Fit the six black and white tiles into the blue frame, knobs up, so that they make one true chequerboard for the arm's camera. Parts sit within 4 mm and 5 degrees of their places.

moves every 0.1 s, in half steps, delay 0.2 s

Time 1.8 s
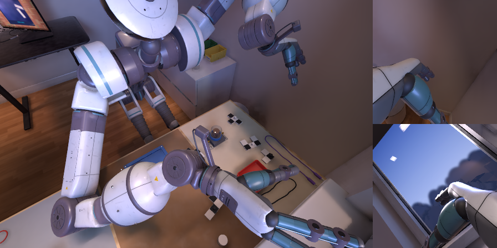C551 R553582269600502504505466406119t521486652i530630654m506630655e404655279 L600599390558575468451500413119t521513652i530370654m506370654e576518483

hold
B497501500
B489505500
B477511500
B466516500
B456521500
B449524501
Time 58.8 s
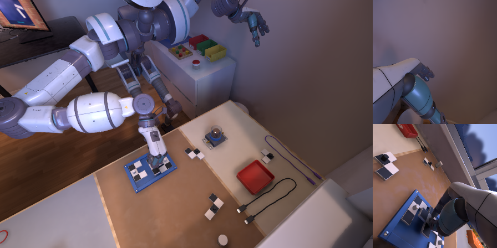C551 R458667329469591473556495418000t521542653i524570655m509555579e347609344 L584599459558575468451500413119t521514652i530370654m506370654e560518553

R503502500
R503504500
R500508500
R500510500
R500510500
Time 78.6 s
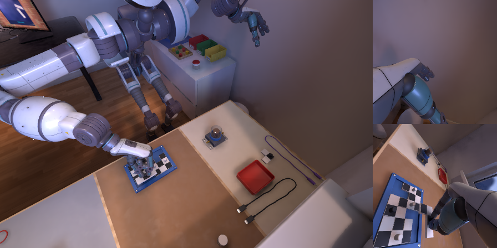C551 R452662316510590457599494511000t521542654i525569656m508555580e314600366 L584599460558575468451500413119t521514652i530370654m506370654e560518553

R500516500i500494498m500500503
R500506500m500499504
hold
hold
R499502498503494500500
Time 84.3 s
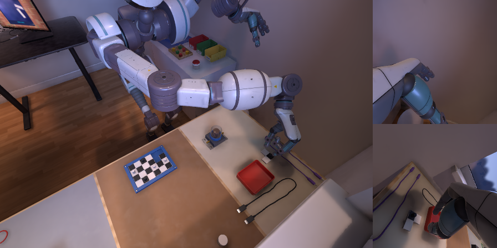C551 R584659340460589480540497408012t521535654i523581655m509554593e477601366 L584599460558575468451500413119t521514652i530370654m506370654e560518553

R507526499
hold
hold
hold
R499520498
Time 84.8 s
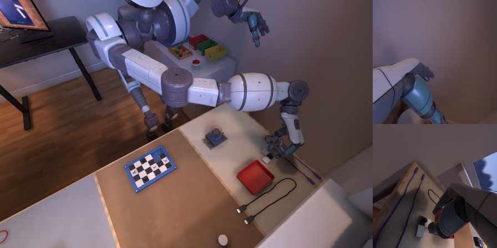C551 R588665341459590482532496405012t521535654i523581655m509554593e487606377 L584599459558575468451500413119t521514652i530370654m506370654e560518553

R499538498
R499538498
R500526500t500503500i500497500
R500516500t500506500i500494500
R500510500i501494500
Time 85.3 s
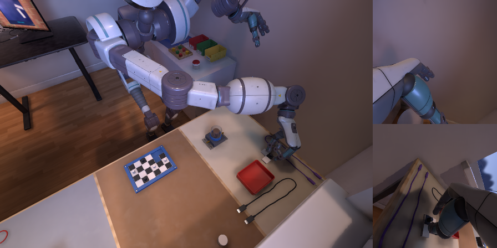C551 R588671341459590482532496405011t521535654i523581655m509554593e487609377 L584599459558575468451500413119t521514652i530370654m506370654e560518553

Rt500506500i501493500
Rt501505500i501494500
Rt501506500i501494500
Rt501502499i500497499
Rt502505498i501494498m500500498
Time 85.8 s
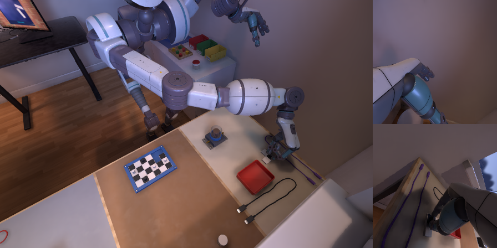C551 R588673341459590482533496406000t520542654i524572656m509554593e487610377 L584599459558575468451500413119t521514652i530370654m506370654e560518553

Rt502507497i501493497m500499496
hold
Ri501493498m500500496
Rm500500496
Rt501505499i500495499m500500496
R500498500m500500496
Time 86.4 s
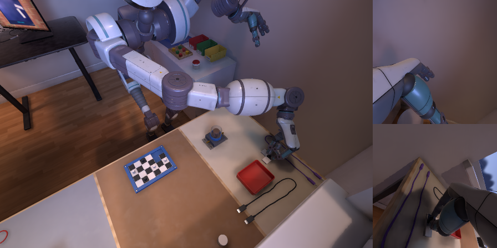C551 R588673341459590482533496406000t521543653i524571655m509554588e487610377 L584599459558575468451500413119t521514652i530370654m506370654e560518553

R500492500m500501498e502488499
R500484500m500501499
R500476500t501505499i501496498
R500476500m500500501
R500478500
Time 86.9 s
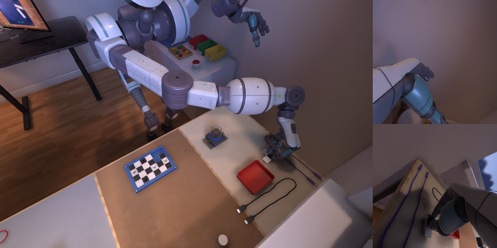C551 R588671341459590482533496406000t520543653i524571655m509554584e487608377 L584599459558575468451500413119t521514652i530370654m506370654e560518553

hold
R500496500
hold
hold
R498484501500492500500
R497466502498484501500
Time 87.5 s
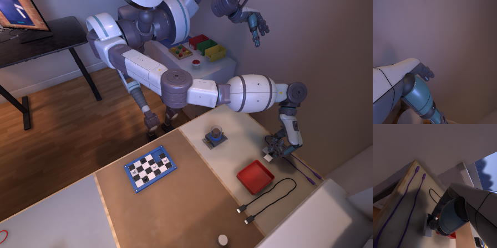C551 R588667341459590482533496406000t521543653i525571655m509554585e486606376 L584599459558575468451500413119t521514652i530370654m506370654e560518553

R486450501500474500500
R474446503501466502500e436462436
R460448501501462502500e421460427
R450456501503460500500e416468426
R440468502503460500500t501505499i500494499e406478427
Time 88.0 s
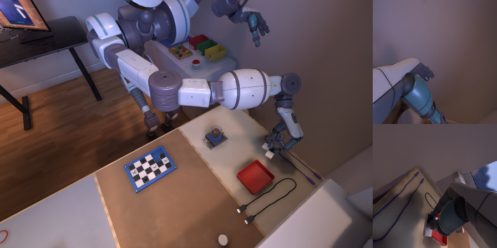C551 R585657341464589473552495415000t521543653i525571655m509554585e478601367 L584599459558575468451500413119t521514652i530370654m506370654e560518553

R436474503503462500500t501506499m500500499e400484432
R434480504503462500500i501493498m500501498e400488439
R433484502501462502500t501507498i501492498m500501497e401490446
R432486501501462502500i501493498m500501497e397492451
R430490502504460502500e393496455
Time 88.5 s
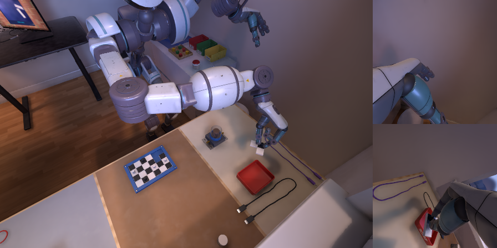C551 R568648342477589460581495442000t520543653i524571655m509555583e448594346 L584599459558575467451500413119t521514652i530370654m506370654e560518553

R430490502504460502500m500500498e392498461
R430494502501462502500e394502467
R432494501501462502500e394500472
R432496501503460500500e393500478
R430496499503460500500
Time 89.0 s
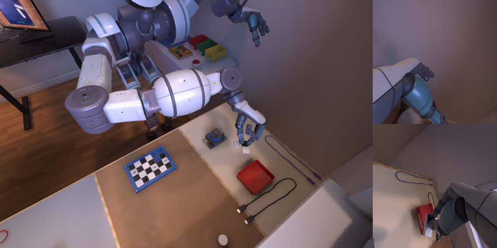C551 R550646342492589455597496475000t520543653i524571655m509556580e420593337 L584599459558575468451500413119t521514652i530370654m506370654e560518553

R429500500503462500500
R429500500501462502500
R430500499501460502500
R430498499503460500500e397498503
R430500499504460502500e401492507
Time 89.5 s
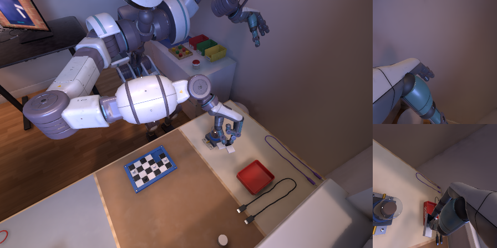C551 R534645343506588454600497507000t520543653i524571655m509555580e398594334 L584599459558575467451500413119t521514652i530370654m506370654e560518553

R429500498501460502500
R430500499501462502500
R430504499503462500500
R432502498503460500500
R431504496501460502500
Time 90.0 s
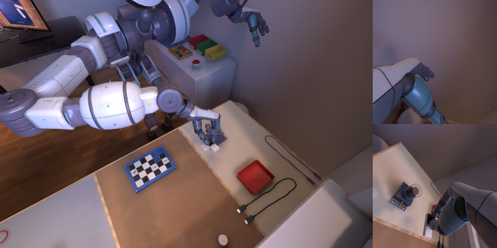C551 R515645343523588460589497545000t520543653i524571655m509555580e368594337 L584599459558575468451500413119t521514652i530370654m506370654e560518553

R431504496501460502500
R432504498502460503500
R431506496502460503500
R432506498501460502500
R432506498501460502500e460510517
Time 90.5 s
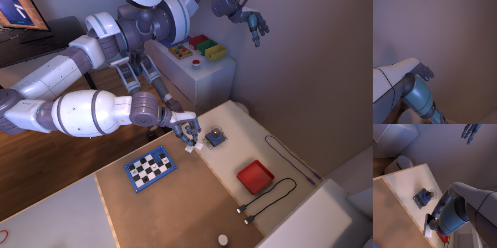C551 R497645344536589471567498574000t520543653i524571655m509555580e351598342 L584599459558575468451500413119t521514652i530370654m506370654e560518553

R432506498501460502500e464508516
R432508495501460502500e470508514
R433512497501460502500e476508511
R433512497501462502500
R433514497502462503500
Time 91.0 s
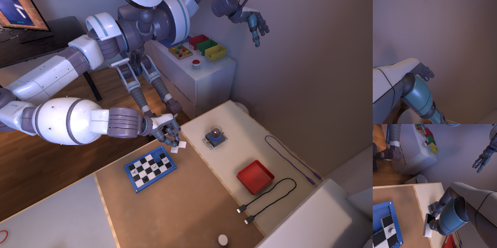C551 R480647344544588485536498593000t520543653i524571655m509555580e341601347 L584599459558575468451500413119t521514652i530370654m506370654e560518553

R435518495501460504500
R438524496500460503500
R441528496501460502500
R445538495501460502500e498506501
R455546495500460503500e509506495
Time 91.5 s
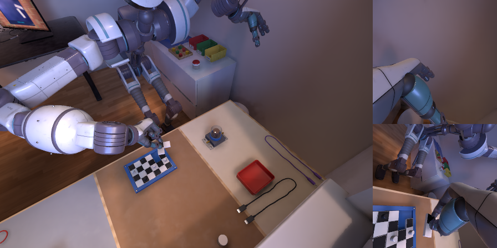C551 R464651344547588500505498600000t520543653i524571655m509555580e337603349 L584599459558575468451500413119t521514652i530370654m506370654e560518553

R470552498500462503500e520508489
R486554498500468503500e527516486
R495546497500482503500e523516490
R499536498e513512494
R498520501t501506498i501494498
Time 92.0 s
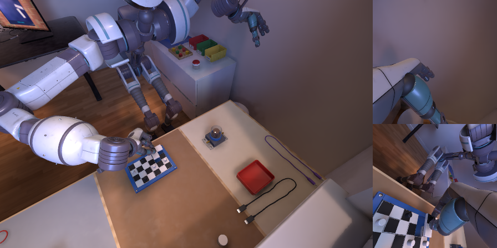C551 R456665344544588515472498596000t520543653i524571655m509555580e340607347 L584599459558575468451500413119t521514652i530370654m506370654e560518553

Rt501504499i501496499m500500502
Rm500499503
Rm500499504
R500500497500498500500
R500502497502496503500
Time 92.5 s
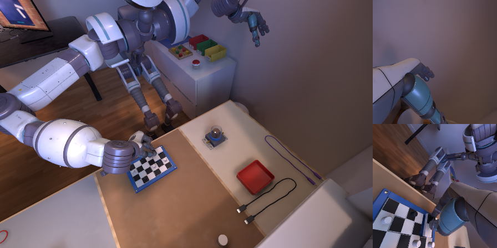C551 R456667344544589515472498596000t521543653i525571655m509555582e340607347 L584599459558575468451500413119t521514652i530370654m506370654e560518553

R503506498505496503500
R503508498
R502510499501498502500
R498510501
R498510501
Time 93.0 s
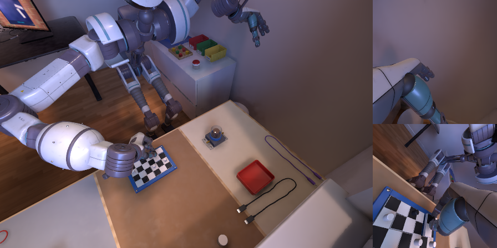C551 R456669344542589518470495595000t521543653i525571655m509554584e343608346 L584599459558575468451500413119t521514652i530370654m506370654e560518553

R500508500
R500508500
R500510500
R499508498
hold
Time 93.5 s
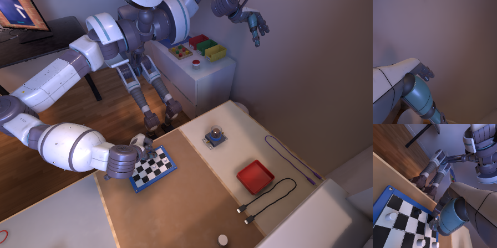C551 R456671344541589518470495595000t521543653i525571655m509554584e343609346 L584599459558575468451500413119t521514652i530370654m506370654e560518553

R500502500
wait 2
R500500500t500502499i500498499
Rt501500500i500500501
R500498500t500499500i500501500
hold
R500496500t500499500i500501499
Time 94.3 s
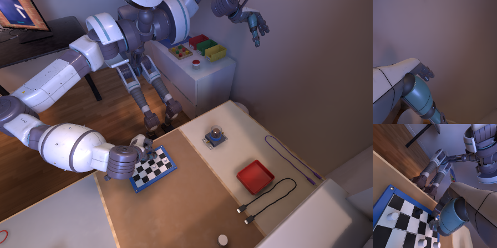C551 R456671344541589518470495595001t520542653i524572656m509554584e343609346 L584599459558575468451500413119t521514652i530370654m506370654e560518553

R500494500t500499500i500502500
R500492500t500495500i499505500
R500490500t501492500i499509500m500500503
R500480500t501495500
R500466500i499504500m500500503
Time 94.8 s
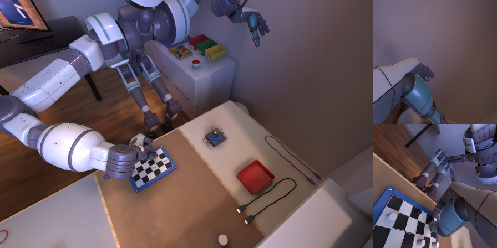C551 R456670344541589518470495595008t521537653i524577655m509554585e343609346 L584599459558575468451500413119t521514652i530370654m506370654e560518553

R499446498t500501500m500500503e497478500
R496428498e491472502
R487414493t500497500i499503499m500500503e488472504
R473412486t500493500i499507499m500500503e479476509
R450424473t500491500i499509500m500500503e473480514
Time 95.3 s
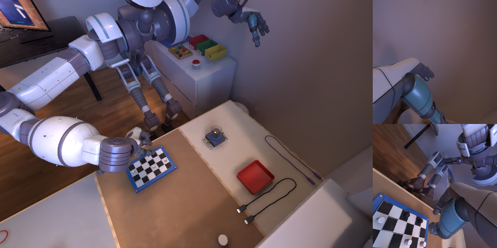C551 R454654343542589518470495595013t521535653i523582655m509554590e341604347 L584599459558575468451500413119t521514652i530370654m506370654e560518553

R432444462e462486520
R420464454e456488525
R415482450e459494525
R420492454 Le500500500
R428502458
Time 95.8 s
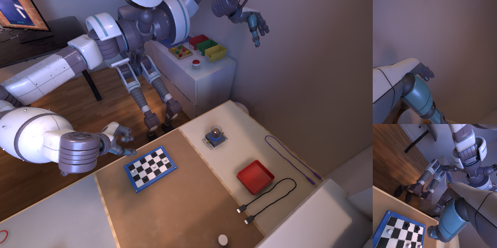C551 R439640335542589518470495595026t521526653i522590655m509554593e334600351 L584599459558575468451500413119t521514652i530370654m506370654e560518553

R443510466
R460510476e480492513
R477510487e492496506
Re498500501
hold
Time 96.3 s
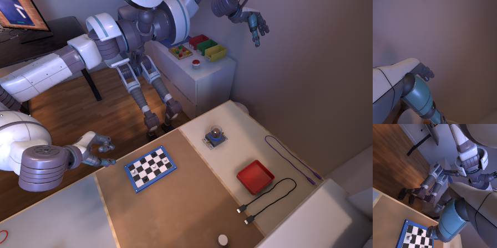C551 R423641326542589518470495595026t521526653i522590655m509554593e326600356 L584599459558575468451500413119t521514652i530370654m506370654e560518553

hold
hold
hold
hold
hold
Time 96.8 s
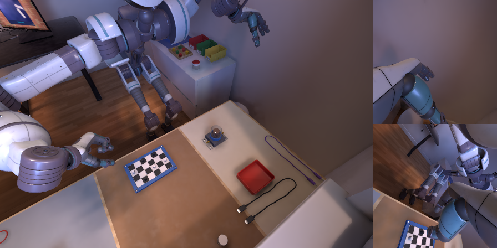C551 R423642326541589518470495595026t521526653i522590655m509554593e325600356 L584599459558575468451500413119t521514652i530370654m506370654e560518553

hold
hold
hold
hold
hold
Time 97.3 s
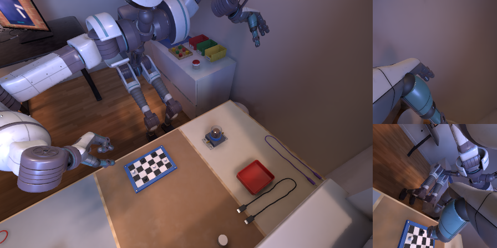C551 R423642326541589518470495595026t521526653i522590655m509554593e325600356 L584599459558575468451500413119t521514652i530370654m506370654e560518553

done
